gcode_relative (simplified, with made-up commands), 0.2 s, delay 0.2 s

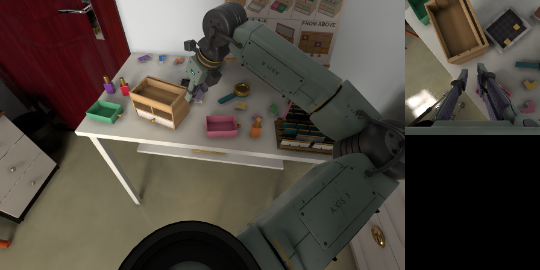R 718 -59 150, 28 26 -92, 52 -85 -8, 20. Base. Camera 232 -12 543, 63 -10 -77, -16 -99 0

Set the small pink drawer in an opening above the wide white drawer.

G91 G1 X0.6 Y-20.1 Z-11.0 A2.3 B-1.2 C7.5 S20.0
